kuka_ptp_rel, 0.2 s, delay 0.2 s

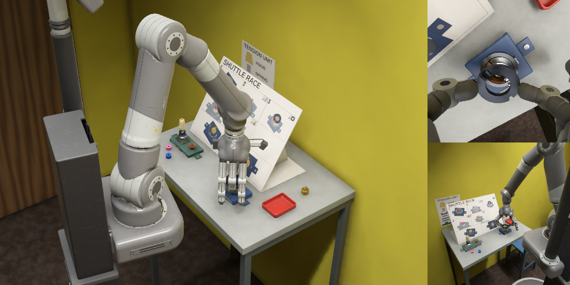R joints -38 14 -14 134 -4 39 124, 400 155 912, 0 0 -100, -43 -90 0, 48, tips 0 -37 159, 30 95 177, 0 34 161, -30 94 177. Torso joints 743. Camera -224 -1346 2263, 28 75 -60, 94 -35 0

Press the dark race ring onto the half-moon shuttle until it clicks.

PTP_REL {A1 0.08, A2 0.21, A3 0.05, A4 -0.02, A5 0.18, A6 -0.19, A7 -0.08}
GRIP(32.4)
